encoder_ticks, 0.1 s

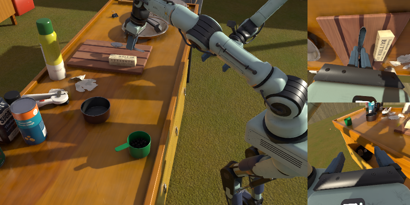R joints -16 26 9 124 80 43 34, 253 157 975, -10 94 -32, 99 10 0, 90. L joints 15 45 29 41 -50 74 31, 575 335 966, 28 14 -95, -46 89 -1, 10. Torso joints 291. Camera -310 893 1531, 60 -47 -65, -61 -79 0
1868,2342,2154,3463,2963,2542,2438,90,2215,2562,2377,2519,1484,2886,2396,10,291

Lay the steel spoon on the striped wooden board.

1868,2342,2154,3462,2961,2541,2439,90,2198,2591,2362,2514,1453,2857,2363,7,291
